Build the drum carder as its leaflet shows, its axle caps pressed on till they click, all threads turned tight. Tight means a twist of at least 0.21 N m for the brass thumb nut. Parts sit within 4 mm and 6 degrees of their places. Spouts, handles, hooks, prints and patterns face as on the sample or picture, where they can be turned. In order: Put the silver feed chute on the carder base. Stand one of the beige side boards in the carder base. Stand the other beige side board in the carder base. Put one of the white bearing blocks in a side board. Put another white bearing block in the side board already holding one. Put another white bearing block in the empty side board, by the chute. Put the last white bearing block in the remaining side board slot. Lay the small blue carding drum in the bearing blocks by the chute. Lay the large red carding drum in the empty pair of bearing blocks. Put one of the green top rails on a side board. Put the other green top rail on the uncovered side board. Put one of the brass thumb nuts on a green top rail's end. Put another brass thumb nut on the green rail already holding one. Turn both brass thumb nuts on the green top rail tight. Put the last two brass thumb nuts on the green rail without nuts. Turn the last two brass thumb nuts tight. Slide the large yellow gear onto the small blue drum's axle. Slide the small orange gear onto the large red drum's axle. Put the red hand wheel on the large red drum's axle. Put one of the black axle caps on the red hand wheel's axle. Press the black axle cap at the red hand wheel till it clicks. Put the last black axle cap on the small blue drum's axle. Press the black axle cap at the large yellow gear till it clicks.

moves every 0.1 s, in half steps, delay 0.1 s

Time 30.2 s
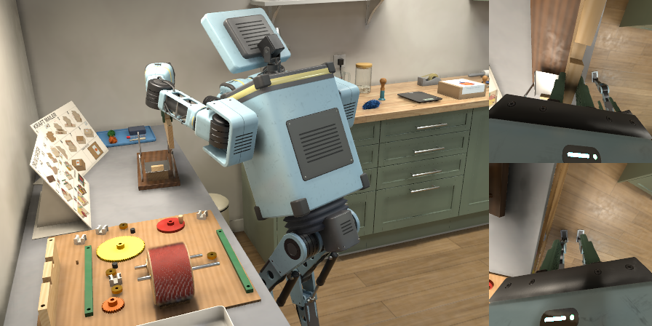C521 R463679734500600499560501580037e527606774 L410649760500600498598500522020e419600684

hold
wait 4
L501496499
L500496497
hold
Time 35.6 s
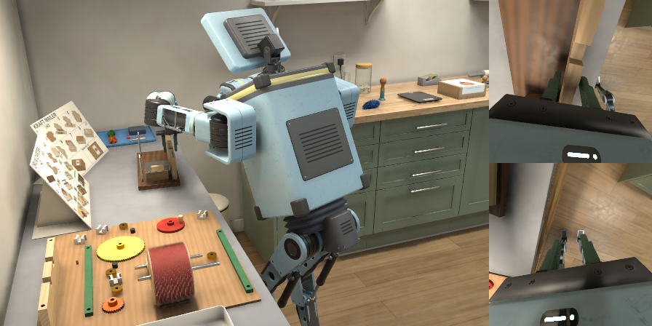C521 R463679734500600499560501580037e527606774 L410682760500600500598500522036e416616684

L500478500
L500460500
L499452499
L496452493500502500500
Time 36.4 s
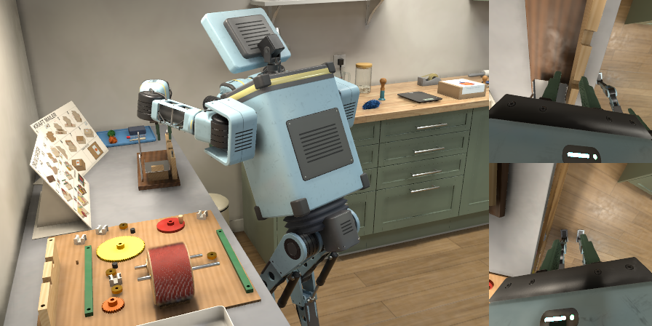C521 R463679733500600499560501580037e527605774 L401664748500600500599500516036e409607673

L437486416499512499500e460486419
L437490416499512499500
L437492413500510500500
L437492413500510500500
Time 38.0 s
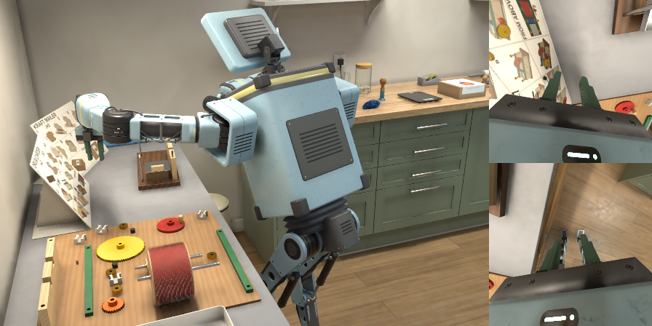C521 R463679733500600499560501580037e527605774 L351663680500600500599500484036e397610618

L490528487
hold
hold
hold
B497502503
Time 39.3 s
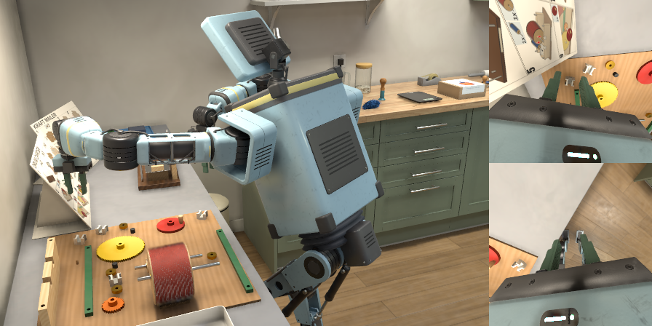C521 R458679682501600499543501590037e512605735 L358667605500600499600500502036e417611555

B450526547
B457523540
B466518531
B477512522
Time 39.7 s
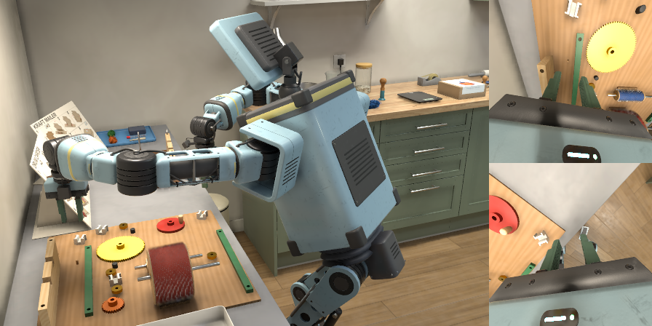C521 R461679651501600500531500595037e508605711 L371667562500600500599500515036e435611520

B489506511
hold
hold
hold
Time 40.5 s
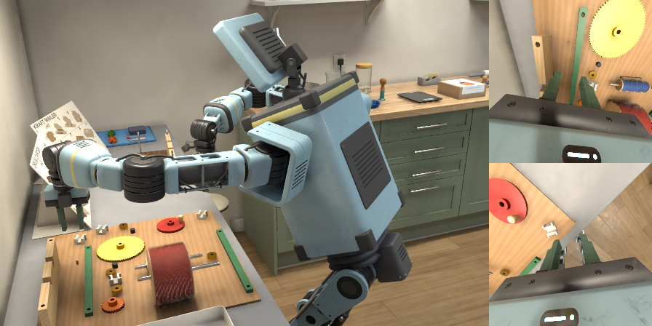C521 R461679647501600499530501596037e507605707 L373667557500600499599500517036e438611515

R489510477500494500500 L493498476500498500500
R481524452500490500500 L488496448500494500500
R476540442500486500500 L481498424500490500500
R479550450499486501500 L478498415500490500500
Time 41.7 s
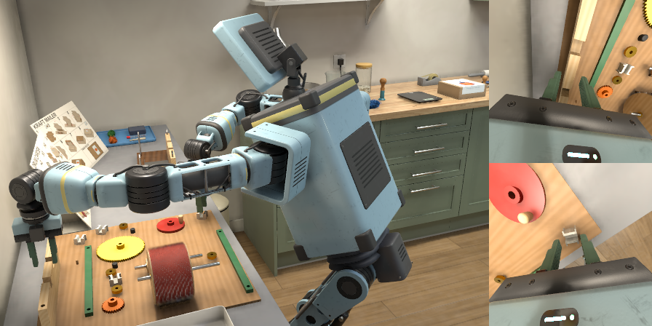C521 R456692635500600498518502598037e500615696 L365674524500600499595501530036e441615510

hold
hold
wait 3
L500500503
hold
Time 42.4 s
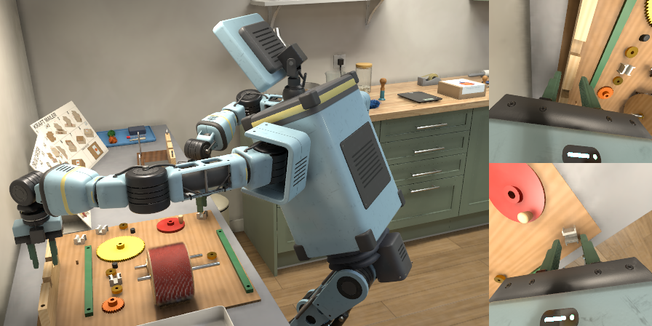C521 R456692635500600498518502598037e500615696 L365675524500600499595501530036e441615510

hold
hold
R499512499 L499514501
R497524500503498500500 L500528503
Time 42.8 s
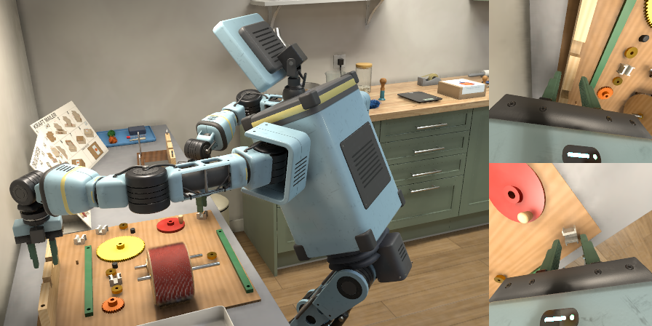C521 R456693635500600498518502598037e500615696 L365676524500600499595501530036e441616510

R499528501 L500534503
R500526500500500500500 L500530500
R501526499 L500530500
R500524500 L500528500
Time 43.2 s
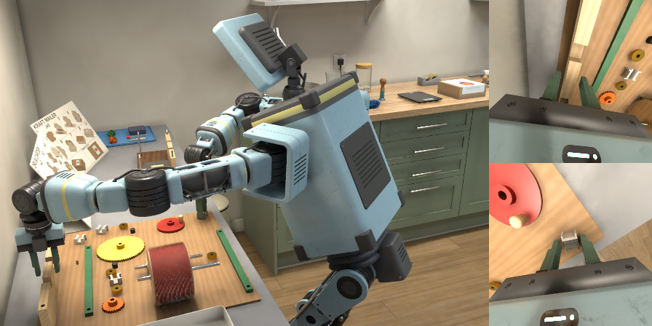C521 R456699635500600499518501598037e500619694 L365683525500600499595501530036e440618510

R500514500 L500518500
hold
hold
hold
R500500500500500500462 L500500500500500500464
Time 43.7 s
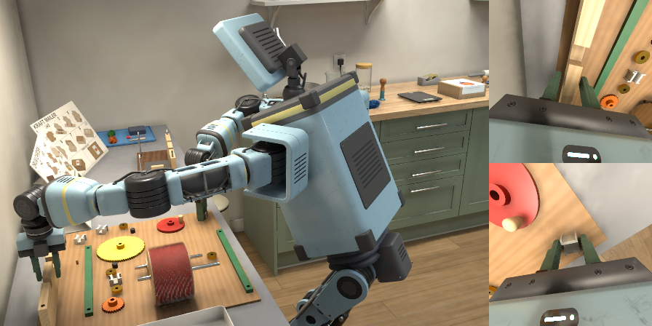C521 R456701635500600499517501598037e500620694 L365685525500600499595501530036e440619511

hold
hold
hold
hold
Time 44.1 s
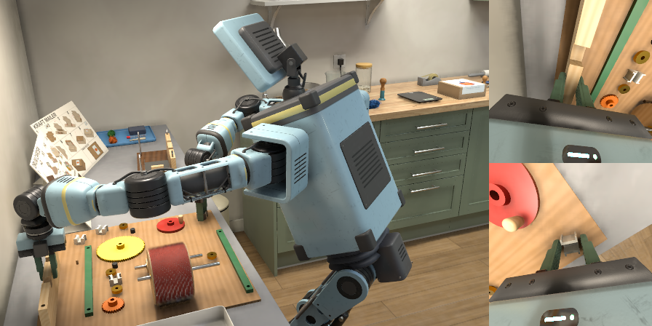C521 R456701635500600499517501598037e500620694 L365685525500600499595501530020e440619511

hold
hold
hold
R500492500 L500492500
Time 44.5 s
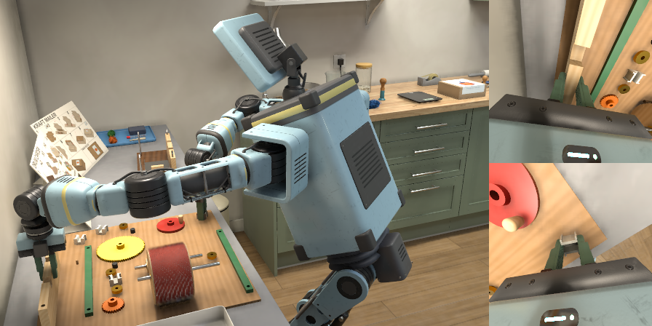C521 R456701635500600499517501598026e500620694 L365685525500600499595501530020e440619511

R500476500 L500480500
R499462504500506500500 L500466500
R500452508499514501500 L501462501e503480497
R498450524499524501500 L503450514500496500500
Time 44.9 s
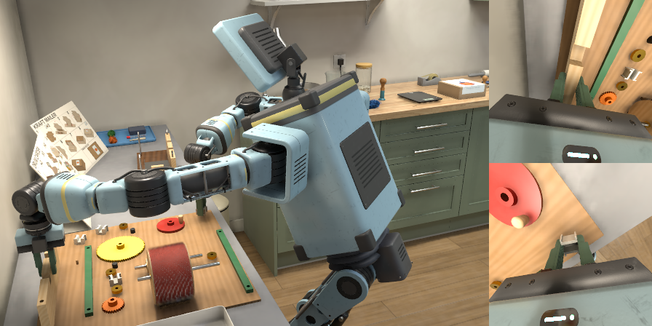C521 R456694636500600499522501598026e500616696 L365680524500600499595500530020e440617510

R498452544497532503500 L505436531500490500500
R498460561496536501500 L511434554500488500500
R498466569496538501500e532470550 L515440575500486500500
R498470572496538501500e534474548 L516448588500484500500
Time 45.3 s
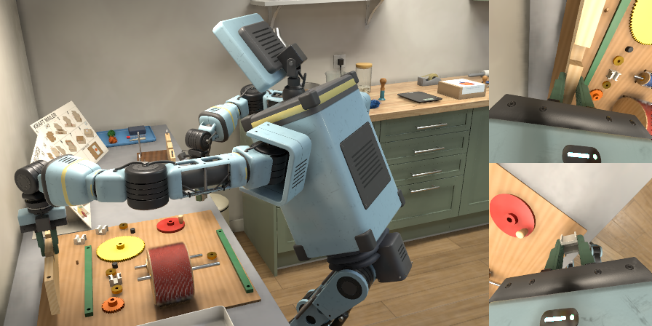C521 R455685647498600496546504589026e506610706 L367667535500600499592500539020e440612511

R498472572497538503500 L518456592500484500500
R500478574496538501500 L521462595500484500500
R497476574496538501500 L519460596500486500500
R498476575496538501500 L519462596500486500500
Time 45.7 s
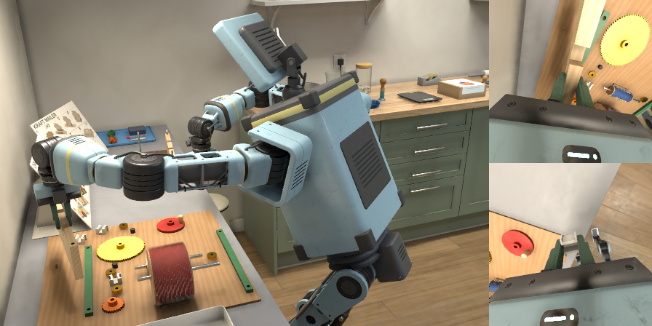C521 R454679663495600494569507572026e514606716 L371659555500600499587501550020e437608517

R498476575496538501500 L519464596500484500500
R500478574496538501500 L521462595500484500500
R498478572496538499500 L521462595500486500500e481472552
R497476574494538500500 L519462593500486500500
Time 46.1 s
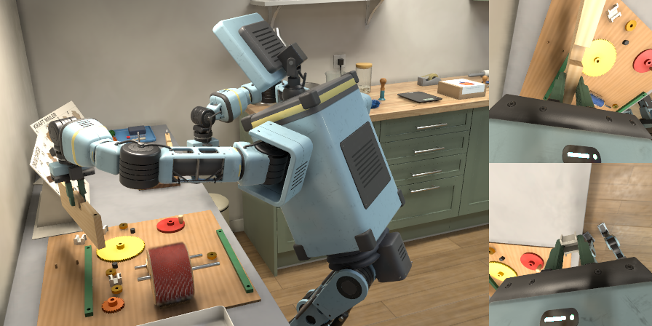C521 R453674681493599492588510546026e522605724 L376651578500600498579501561020e433604527

R498476575496538501500 L518462592500484500500
R498476575494536500500 L516468582500486500500
R498478575494536500500 L514474565500490500500
R498480569494536500500 L508482542500494500500
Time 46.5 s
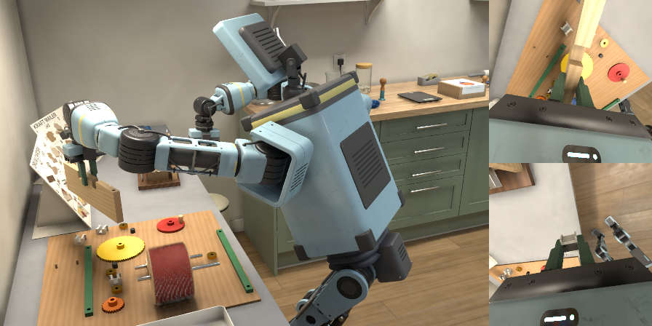C521 R453669695491599490597511523026e529604729 L378645593501600498574501568020e431600539

R498480561496532499500
R498486544497522500500
R500492520
R500498503500502500500
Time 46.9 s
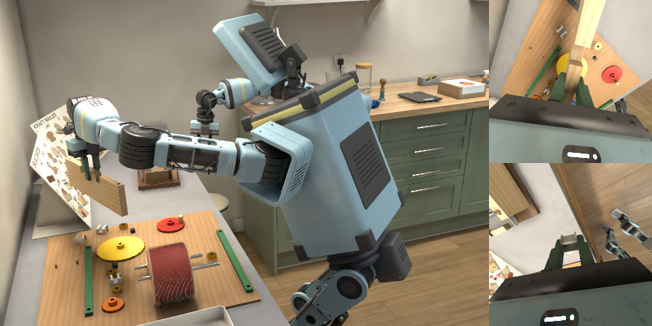C521 R452666705489599490599511506026e533604732 L379644596501600498573501568020e431600541

hold
hold
B504498496
B513491484
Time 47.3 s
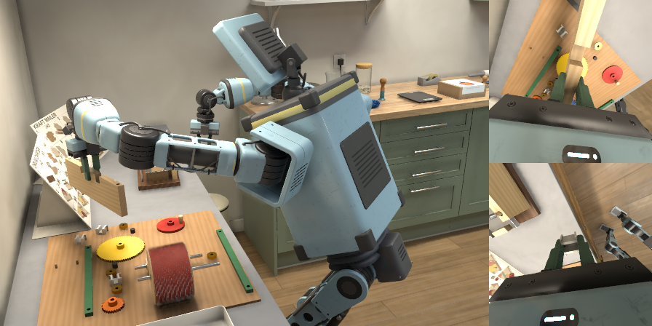C521 R452666705489599490599511505026e532604732 L379644596501600498573501568020e430600542

B525482467
L499498513499500499500 B536474452
B543469443
B544468441
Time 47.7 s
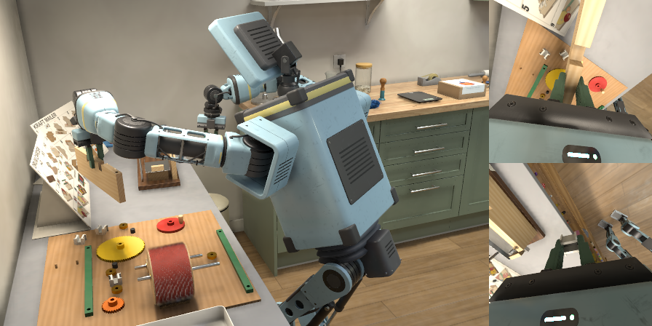C521 R462667739488599491599511491026e543604750 L372645643501600498583500556020e418600574

B541471446
L503496494 B533477457
B521485472
B509494487
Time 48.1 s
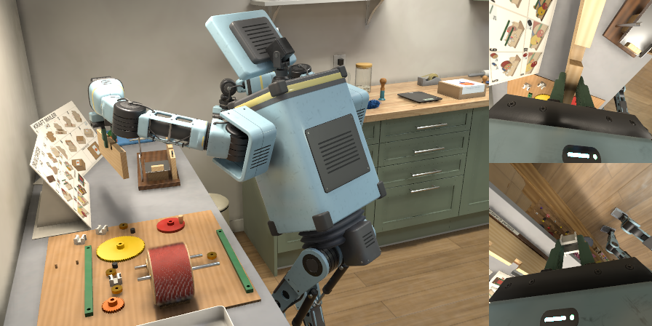C521 R472667764487599492597511479026e556604767 L372645678501600497588501547020e409600610

B509497488
B521493475
B537487457
B548482444
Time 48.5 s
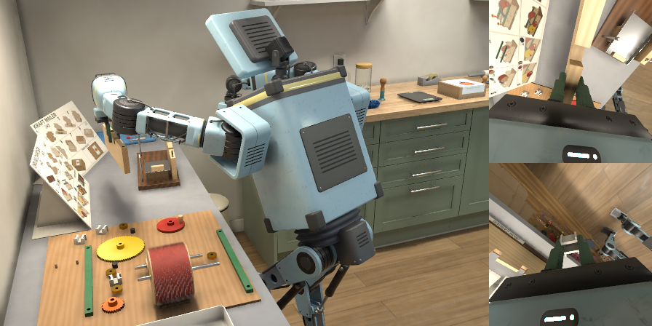C521 R479666778486599495595511471026e562603774 L372644702500600499592500539020e403600627

B553480439
B551481442
B542485452
B529490466
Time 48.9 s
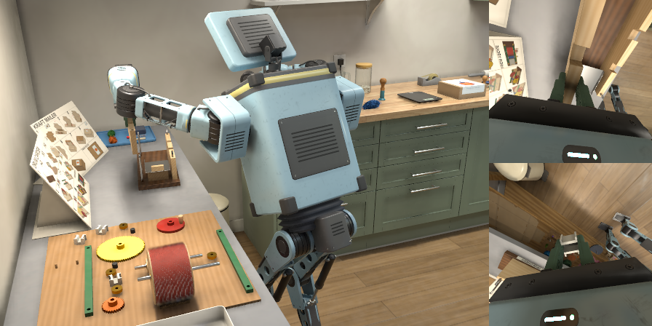C521 R496667808486599496589511456026e577604790 L378645750500600497597500523020e396600673

B513495484
hold
hold
hold
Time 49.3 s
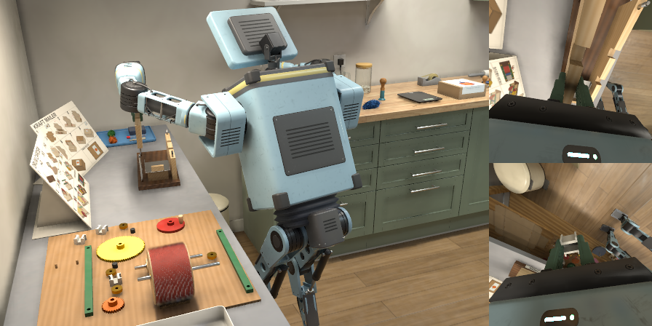C521 R498666809486599497588511455026e580604792 L379644753500600498598500522020e396600680

hold
hold
hold
hold
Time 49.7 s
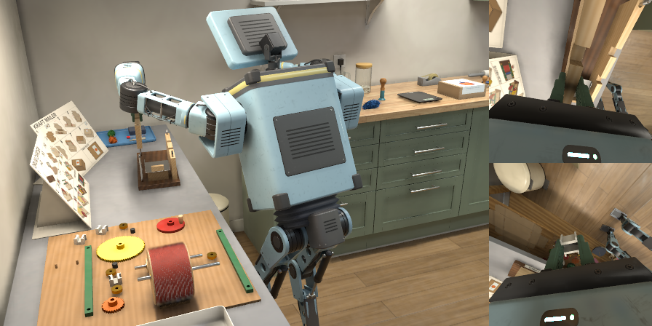C521 R498666810486599496588511455026e580604792 L379645754500600498598500522020e396600680

hold
hold
L494514500
L492526497
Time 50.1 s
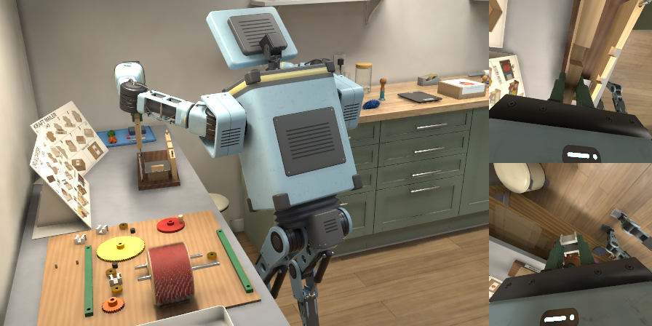C521 R498666810486599497588511455026e580604792 L379646754500600498598500522020e396600680

L493522496
L497508500
L501500501
hold
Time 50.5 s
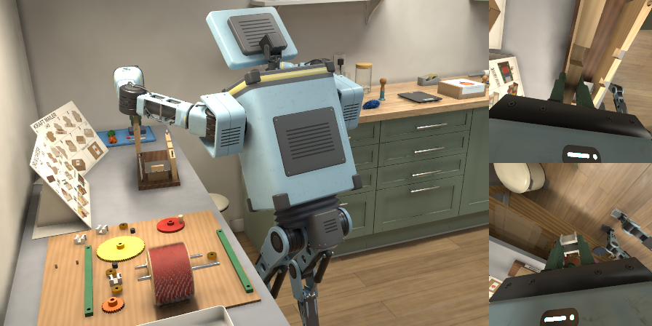C521 R498666810486599497588511455026e580604792 L378649753500600498598500522020e395602680

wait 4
L501496499
hold
hold
hold
L500500500500498497500
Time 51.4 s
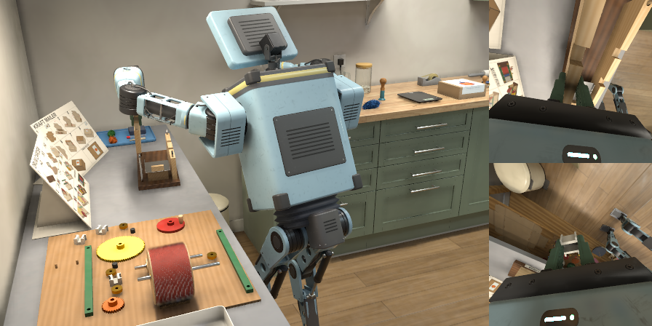C521 R498666810486599497588511455026e580604792 L378649753500600498598500522020e395602680

L499502501500498494500
L499504501500500494500
L497502500499500496500
L496502501
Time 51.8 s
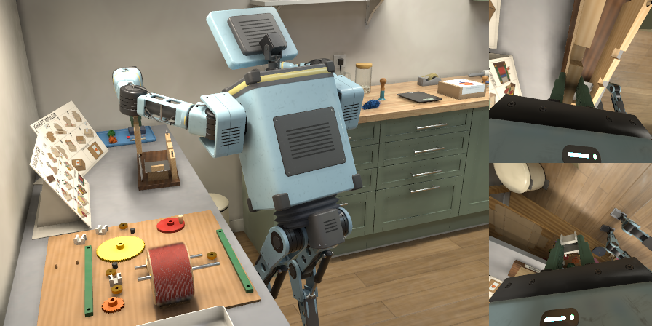C521 R498666810486599497588511455026e580604792 L377650753504600498597497523020e396603681

L494502503499498499500
L497504503499498499500
L500504503
L501506501
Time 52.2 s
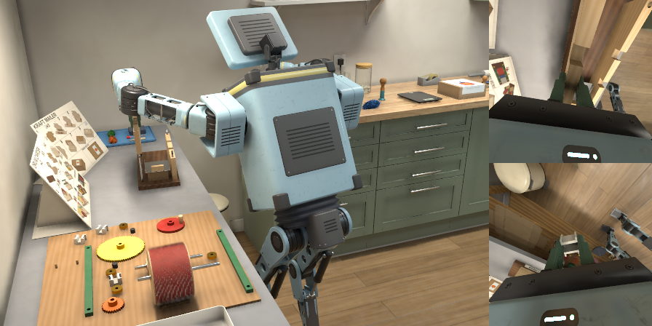C521 R498666810486599497588511455026e580604792 L377652754505600497597496523020e396604682

L500504500
L496504499500502500500
L494504497500504500500
L496506499
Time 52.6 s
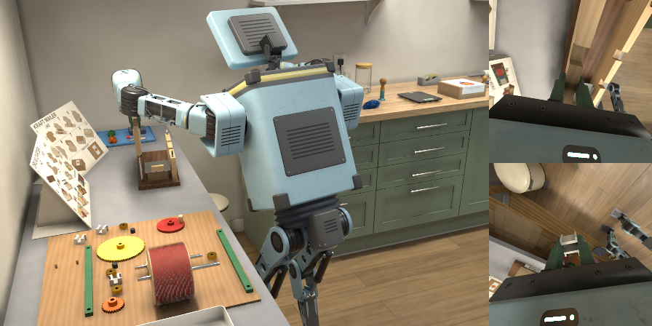C521 R498666810486599497588511455026e580604792 L376653754506600497597495522020e396604682

L500506500
L500506500500500503500
hold
hold
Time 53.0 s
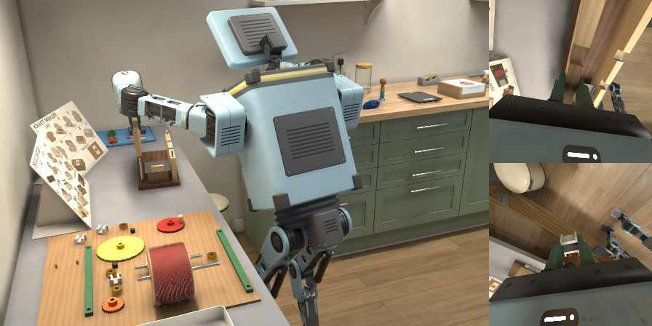C521 R498666810486599496588511455026e580604792 L376654754505600497597496522020e396605682

hold
L499500499
L499504499
L499508499501500501500
L500510500
hold
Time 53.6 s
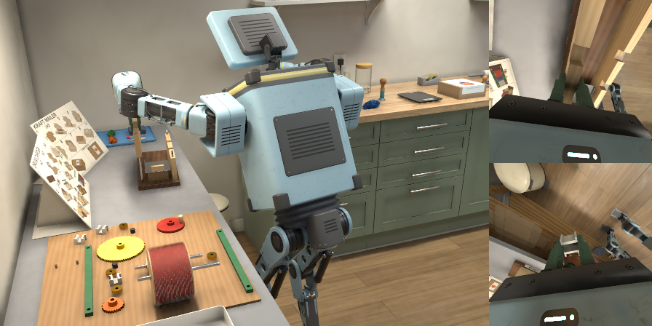C521 R498666810486599497588511455026e580604792 L377656754505600497597496522020e395606681

hold
hold
L503512497501500504500
L504526496503500509500
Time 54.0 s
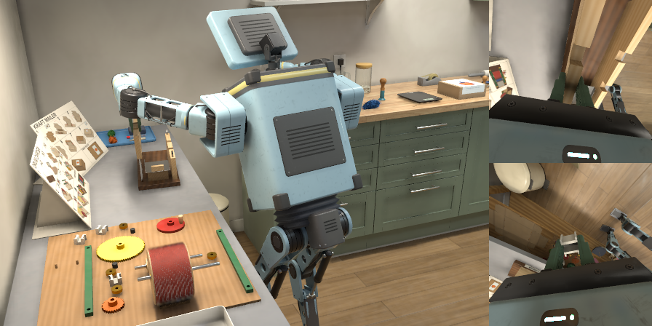C521 R498666810486599497588511455026e580604792 L377657754504600498597497522020e395606680

L504540496501500507500
L503546497
L501554499501500501500
L500556500
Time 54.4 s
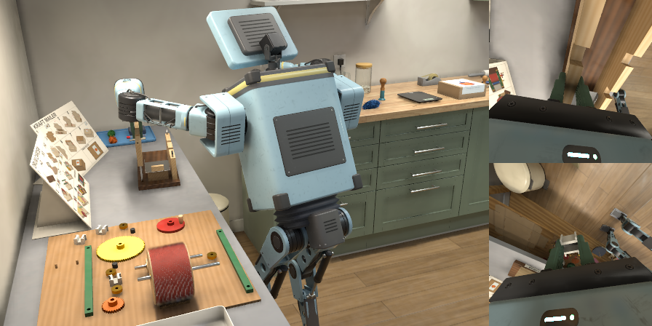C521 R498666810486599496588511455026e580604792 L377668753500600499597500522020e394610678

L500550500
L501544499
L501536499
L500526500
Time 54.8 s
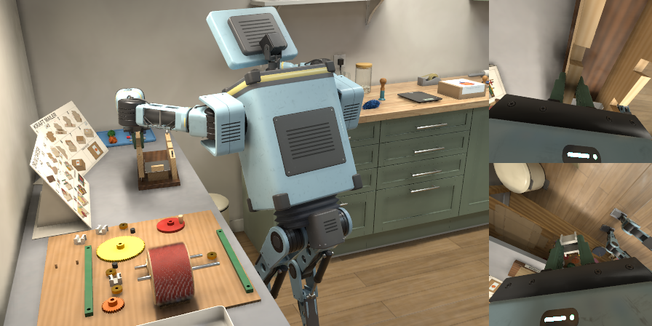C521 R498666810486599497588511455026e580604792 L378677753500600500597500522020e393615678

L500518500
L500510500
hold
hold
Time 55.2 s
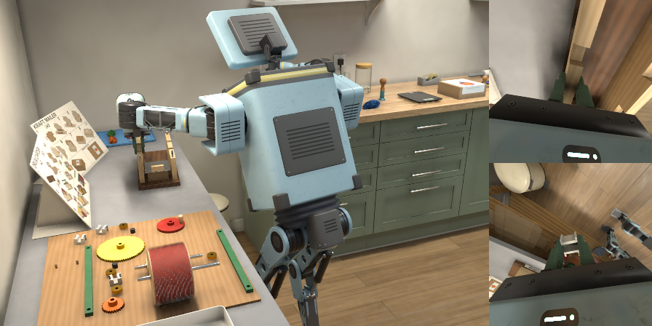C521 R498666810486599497588511455026e580604792 L378681753500600500597500522020e393616678

hold
L500500500500500500516
hold
hold
hold
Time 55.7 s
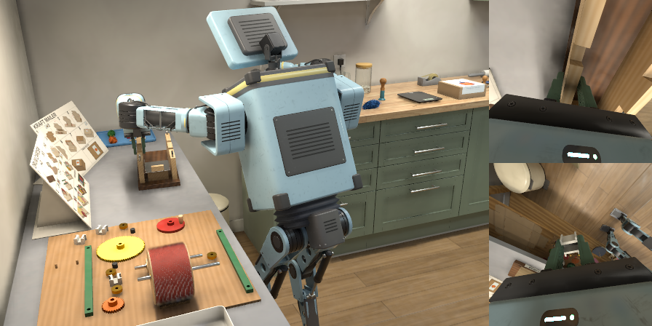C521 R498666810486599497588511455026e580604792 L378681753500600500597500522036e393616678

L500490500
L500472500
L500458500e500478500
L501454499500498500500e500476500
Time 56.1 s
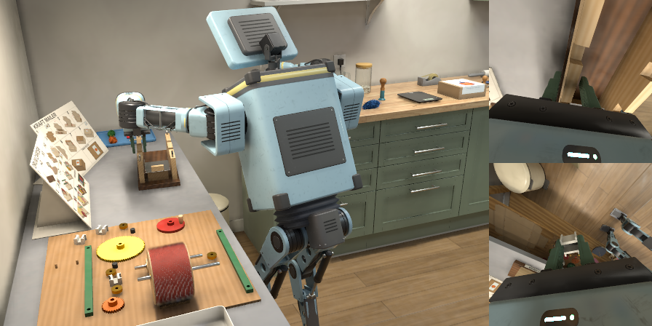C521 R498666810486599496588511455026e580604792 L377677753500600500597500522036e393614678

L497454486500490500503e496478487
L492454463500480500500e490476462
L485464439500470500500e485484436
L481480421500466500500
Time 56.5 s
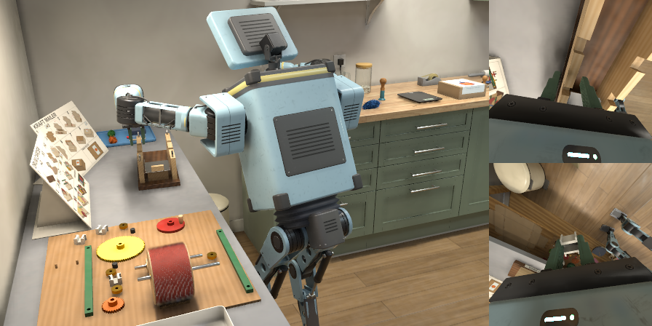C521 R498666810486599497588511455026e580603792 L376667748500600500595500532039e391609670

L478500409497466500500
L478504409500466500500
L478510409500466500500
L478516409499466499500
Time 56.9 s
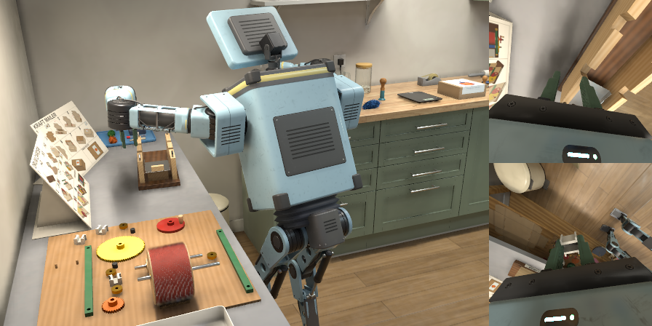C521 R498666810486599496588511455026e580604792 L372667729500600500583500555039e389611652

L479524414499466499500
L482538422500466500500
L485544439500468500500
L490546462500474500500
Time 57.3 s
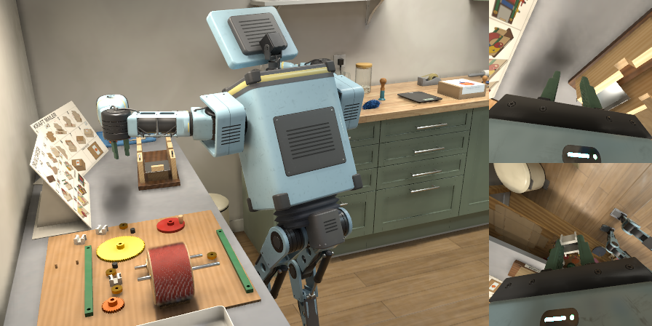C521 R498666810486599497588511455026e580604792 L367674710500600500565500576039e390615637

L496536482500484500500
L499518493
L499504499499498501500
L500500500
